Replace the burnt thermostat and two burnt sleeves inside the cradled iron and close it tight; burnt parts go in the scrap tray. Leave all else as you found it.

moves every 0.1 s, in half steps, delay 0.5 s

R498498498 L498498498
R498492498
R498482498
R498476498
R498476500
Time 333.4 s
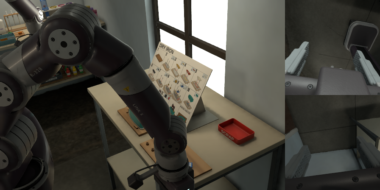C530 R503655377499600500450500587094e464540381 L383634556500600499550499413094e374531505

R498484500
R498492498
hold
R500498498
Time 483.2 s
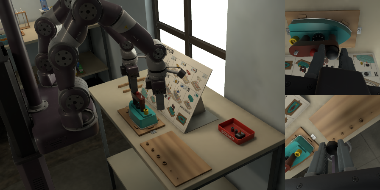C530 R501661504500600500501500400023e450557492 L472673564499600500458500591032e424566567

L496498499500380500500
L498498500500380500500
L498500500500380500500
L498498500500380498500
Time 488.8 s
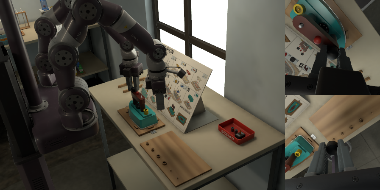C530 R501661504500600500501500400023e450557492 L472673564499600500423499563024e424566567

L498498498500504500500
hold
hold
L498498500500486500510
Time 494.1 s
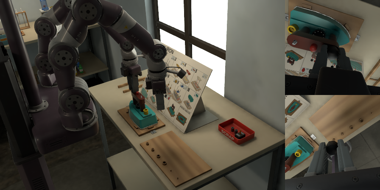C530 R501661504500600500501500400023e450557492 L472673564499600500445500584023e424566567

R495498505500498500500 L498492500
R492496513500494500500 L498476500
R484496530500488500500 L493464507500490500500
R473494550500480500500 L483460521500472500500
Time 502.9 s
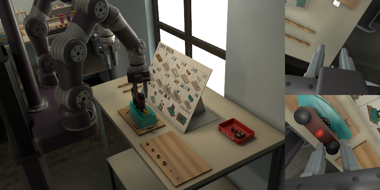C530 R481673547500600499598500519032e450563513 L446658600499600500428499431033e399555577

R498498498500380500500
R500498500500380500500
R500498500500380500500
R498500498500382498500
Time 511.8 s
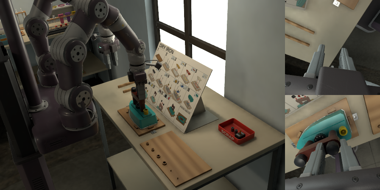C530 R481673547500600499527499404033e450563513 L446658600499600500428499431033e399555577

hold
R498500500500508500500
R498500500500546500500
R500500500500588500500
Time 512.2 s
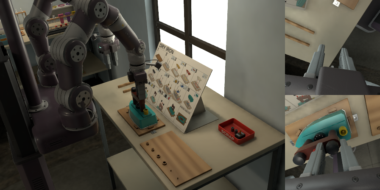C530 R481673546500600499527500404024e450563513 L446658600499600500428499431033e399555577

R500500500500610500500
R500500500500612500500
R500500500500612500500
R500500500500612500500
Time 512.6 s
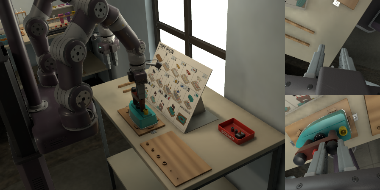C530 R481673546500600499521500402023e450563513 L446658600499600500428499431033e399555577

R500500500502614500500
R500500500502614500500
R500500500500614500500
R500500500500614500500
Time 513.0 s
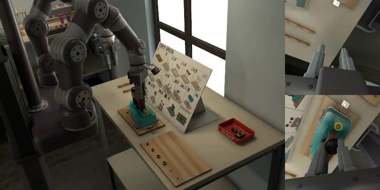C530 R481673546500600499444499417023e450563513 L445658600499600500428499431033e399555577

R500500500502614500500
R500500500502612500500
R500500500500612500500
R500500500500612500500
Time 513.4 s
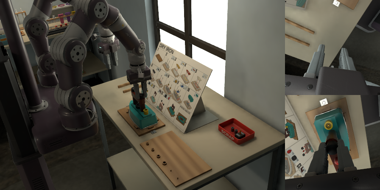C530 R481673546500600499401500487023e450563513 L445658600499600500428499431033e399555577

R500500500500614500500
R500500500502614500500
R500500500502614500500
R500500500502614500500
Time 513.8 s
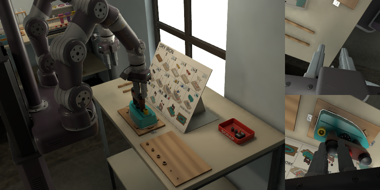C530 R481673546500600500424500565023e450563513 L445658600499600500428499431033e399555577

R500500500502612500500
R500500500502612500500
R500500500502614500500
R500500500502614500500
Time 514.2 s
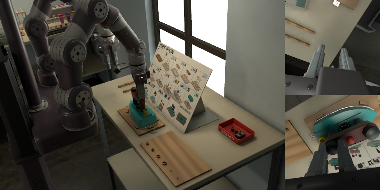C530 R481673546500600499499501600023e450563513 L445658600499600500428499431033e399555577

R500500500502614500500
R500500500502614500500
R500500500502614500500
R500500500500604500500
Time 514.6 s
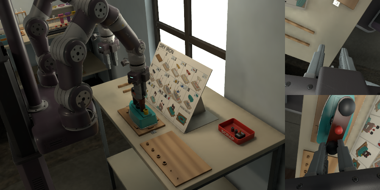C530 R481673546500600499574501567023e450563513 L445658600499600500428499431033e399555577

R500500500500566500500
hold
hold
hold
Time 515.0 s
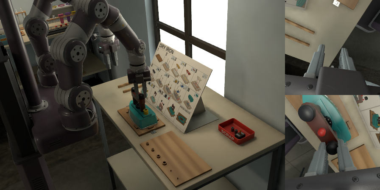C530 R481673546499600500599500489023e450563513 L445658600499600500428499431033e399555577

R500500498500486500510
R500500498500468500509
R498500498500432500500
R498498498500402500500
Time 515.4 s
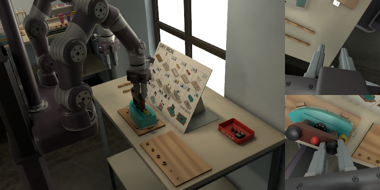C530 R481673546500600500587500451023e450563513 L445658600499600500428499431033e399555577

R498498498500388500500
R498498498500384500500
R500498500500384500500
R500498500500384500500
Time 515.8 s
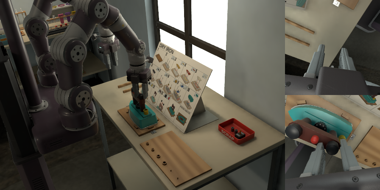C530 R481673546500600499594500467032e450563513 L446658600499600500428499431033e399555577

R498498498500386500500
R498498498500386500500
R498500498500384500500
R500500498500384500500
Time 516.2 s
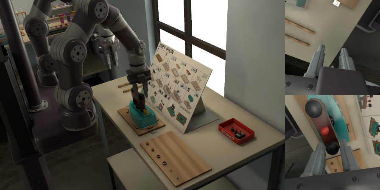C530 R481673546500600499588500548032e450563513 L445658600499600500428499431033e399555577

R500498498500386500500
R498498498500386500500
R498498498500384500500
R498498498500392500500
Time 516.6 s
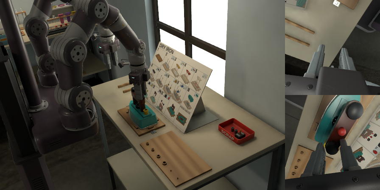C530 R481673547500600499521501598032e450563513 L446658600499600500428499431033e399555577

R500498500500432498500
hold
R498500498500496500500
hold
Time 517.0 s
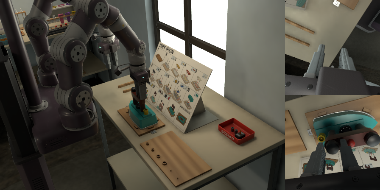C530 R481673546500600500440500580032e450563513 L446658600499600500428499431033e399555577

hold
R500498498500502500468
hold
hold
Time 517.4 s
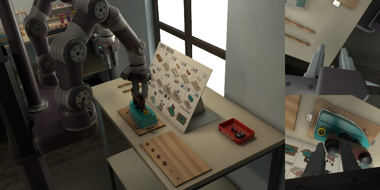C530 R481673547500600500413500549032e450563513 L446658600499600500428499431033e399555577

hold
R500498500500508500500
R500498500500546500500
R500498500500586500500
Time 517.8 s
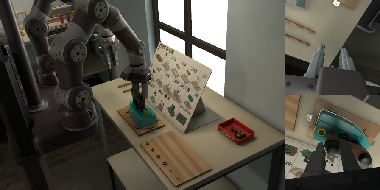C530 R481673546500600499413500549023e450563513 L445658600499600500428499431033e399555577

R500498500500606500500
R500498500502610500500
R500498500502610500500
R500498500502610500500
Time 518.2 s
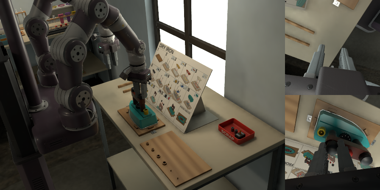C530 R481673546500600499421500561023e450563513 L445658600499600500428499431033e399555577

R500498500502610500500
R500498500502610500500
R500498500502610500500
R500498500502608500500
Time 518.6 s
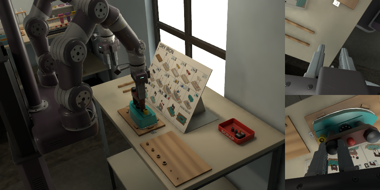C530 R481673546500600499489501599023e450563513 L445658600499600500428499431033e399555577

R500498500502594500500
R500498500502578500500
R500498500500562500500
R500498500500548500500
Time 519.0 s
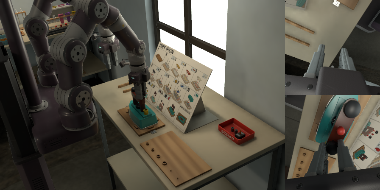C530 R481673546500600499565501576023e450563513 L445658600499600500428499431033e399555577

R500498500500530500500
hold
hold
R500498500502502500510
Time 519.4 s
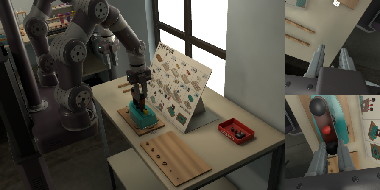C530 R481673546500600500596501526023e451563513 L445658600499600500428499431033e399555577

hold
hold
hold
R497496496
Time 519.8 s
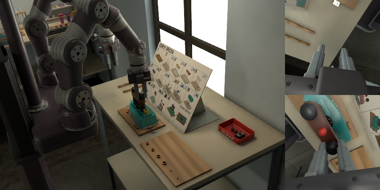C530 R481673546499600499599501514023e451563513 L445658600499600500428499431033e399555577

R497486496
R497470496
R503452490500496498500
R507440475498490500500
R515440449498482500500
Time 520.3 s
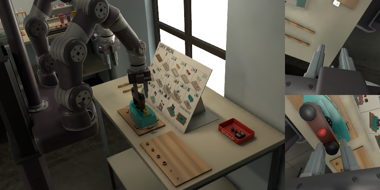C530 R481673547499600500599500513033e450563513 L446658600499600500428499431033e399555577

R524450428500474500500
R530466413500468500500
R531480407498464500500
R533492405498464498500e500488470 Le500502500
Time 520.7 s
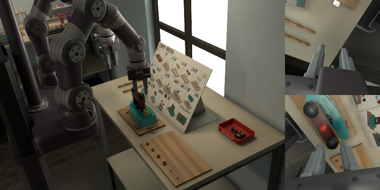C530 R482666545500600500599500516033e447559507 L446658600499600500428499431033e399555577

R533500405498464498500
R530506413498466498500
R526510424496472499500
R519508445496480501500
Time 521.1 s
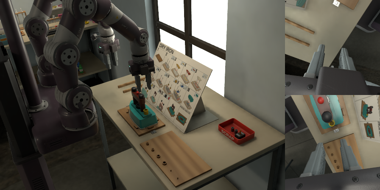C530 R487656530500600501594500535033e443555497 L445658600499600500428499431033e399555577

R511506466498488500500
R506504483498494498500
hold
hold
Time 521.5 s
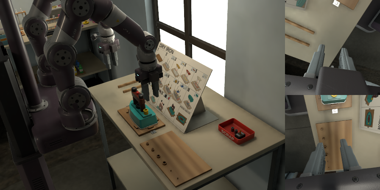C530 R494657511500600501582499557033e444554492 L446658600499600500428499431033e399555577

R498498500500500500500
hold
hold
hold
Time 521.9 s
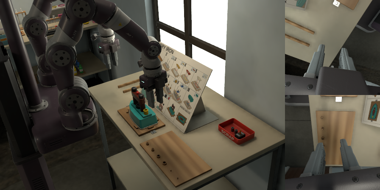C530 R496658504500600500577500564033e446554491 L446658600499600500428499431033e399555577

hold
hold
hold
hold
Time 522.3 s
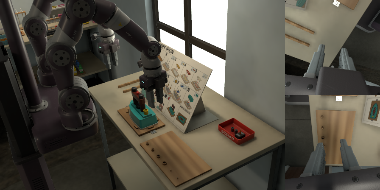C530 R496658504500600500577500564033e446554491 L446658600499600500428499431033e399555577

hold
hold
hold
hold
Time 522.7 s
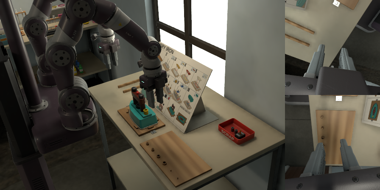C530 R496658504500600500577500564033e446554491 L446658600499600500428499431033e399555577

done
